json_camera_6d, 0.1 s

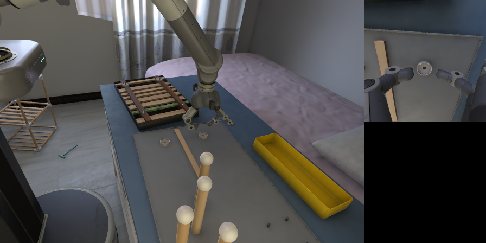R 85 20 917, -2 81 59, 94 -18 28, 43, tips 0 -34 158, 30 121 161, 0 32 160, -30 120 161. Base. Camera 1366, 7 -82 -57
{"arm": {"position": [0.085, 0.020, 0.917], "rotation": [-0.338, -0.558, 0.758, 0.941, -0.184, 0.284], "gripper": 0.043, "thumb": [0.000, -0.034, 0.158], "index": [0.030, 0.121, 0.161], "middle": [0.000, 0.032, 0.160], "ring": [-0.030, 0.120, 0.161]}, "base": [0.000, 0.000, 0.000]}

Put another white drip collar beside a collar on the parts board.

{"arm": {"position": [0.065, -0.019, 0.946], "rotation": [-0.346, -0.556, 0.755, 0.938, -0.189, 0.291], "gripper": 0.043, "thumb": [0.000, -0.035, 0.158], "index": [0.030, 0.124, 0.157], "middle": [0.000, 0.032, 0.160], "ring": [-0.030, 0.123, 0.158]}, "base": [0.000, 0.000, 0.000]}
